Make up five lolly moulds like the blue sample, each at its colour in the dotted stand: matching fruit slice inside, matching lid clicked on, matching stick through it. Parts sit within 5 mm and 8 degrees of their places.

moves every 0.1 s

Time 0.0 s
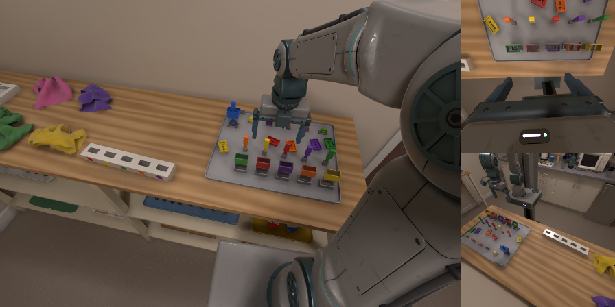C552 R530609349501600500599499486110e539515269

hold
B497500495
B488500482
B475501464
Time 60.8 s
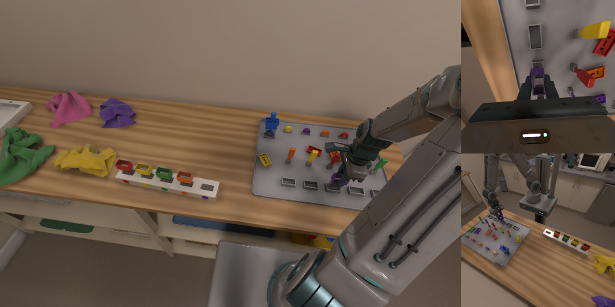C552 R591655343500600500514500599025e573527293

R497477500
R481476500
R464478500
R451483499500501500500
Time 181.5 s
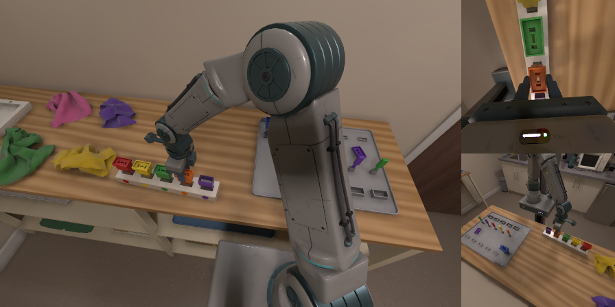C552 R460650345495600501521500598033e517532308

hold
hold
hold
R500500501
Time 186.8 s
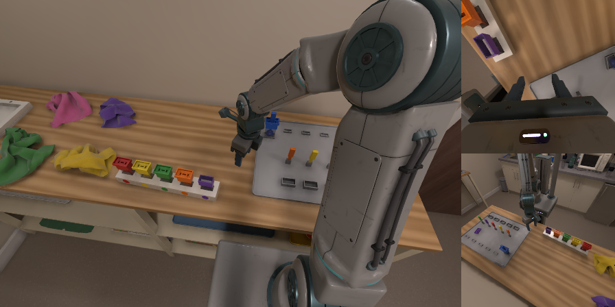C552 R512642357493600504552500586056e540523298

R556500513501513501500
R556501513501512500500
R555501513501512500500
R555501513500513500500
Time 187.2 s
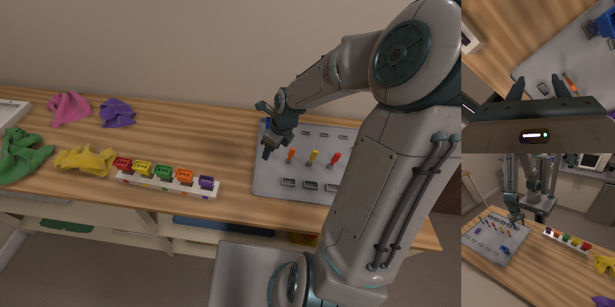C552 R536642363493600506567500574056e548523297

R556500513500513500500
R556501513501512500500
R555501512501512501500
R555501513501512501500
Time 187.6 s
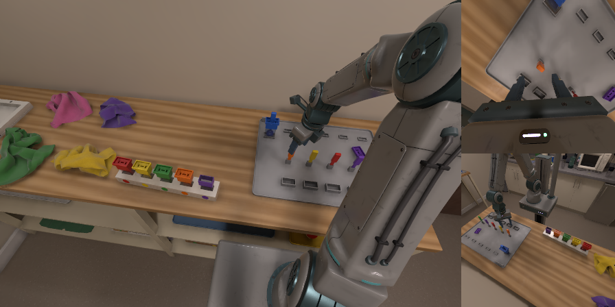C552 R560642368493599508579501561056e557525299

R556501513501513500500
R555501513501513500500
R555500513501512500500
R556500513501512500500
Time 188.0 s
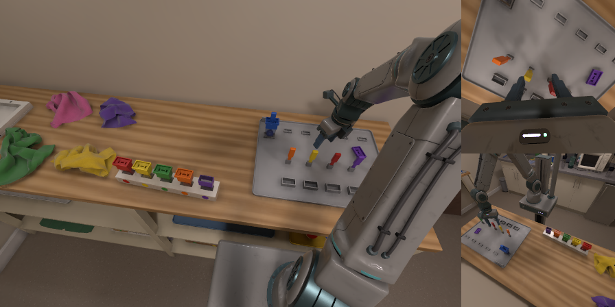C552 R584642374494599511589500545056e566529302

R556501512501513500500
R555502512501513500500
R555503513501512500500
R555506513502512499500
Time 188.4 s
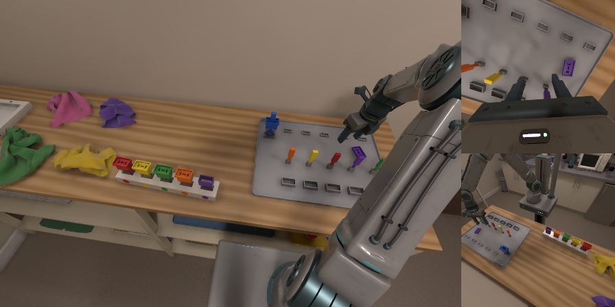C552 R608643379496599513596500527056e576536306

R554511512502511499500
R551516511501509500500
R540525509500506500500
R527532506501504500500
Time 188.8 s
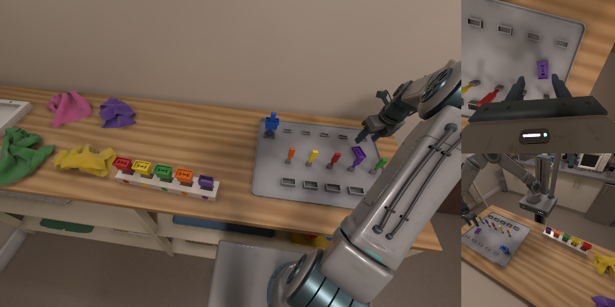C552 R627652384497599514599500516056e586547312

R512530503
R504523501
R500515500500500499500
R499509500
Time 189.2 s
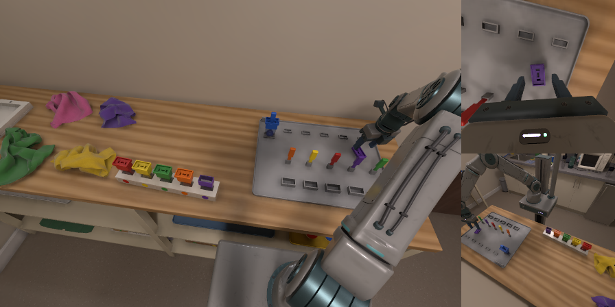C552 R629661384498599515599500515056e591553316

hold
hold
hold
R500505500
R500512499
